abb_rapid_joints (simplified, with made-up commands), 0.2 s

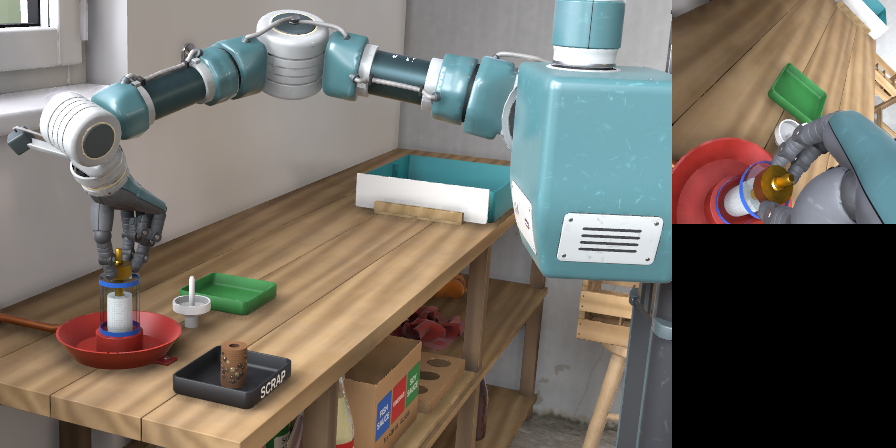R joints 101 13 -115 65 95 -108 156, 600 -118 122, 1 -1 -100, -34 -94 0, 24, tips 18 28 124, 24 69 125, 5 65 124, -10 42 56, -22 42 51. Torso joints 623. Base. Camera 306 1106 502, 1 -97 -25, -100 -2 4
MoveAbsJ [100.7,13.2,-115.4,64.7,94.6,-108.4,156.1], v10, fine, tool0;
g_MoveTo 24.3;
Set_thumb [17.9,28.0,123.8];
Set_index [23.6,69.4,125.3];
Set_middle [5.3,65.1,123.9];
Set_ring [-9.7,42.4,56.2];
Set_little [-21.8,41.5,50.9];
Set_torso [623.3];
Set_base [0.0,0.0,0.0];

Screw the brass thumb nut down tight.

MoveAbsJ [100.7,13.3,-115.4,64.7,94.3,-108.1,155.9], v10, fine, tool0;
g_MoveTo 25.8;
Set_thumb [18.1,27.4,123.6];
Set_index [23.2,70.2,125.2];
Set_middle [5.3,67.1,123.9];
Set_ring [-9.8,41.5,56.0];
Set_little [-21.3,41.1,50.7];
Set_base [0.1,0.0,0.0];
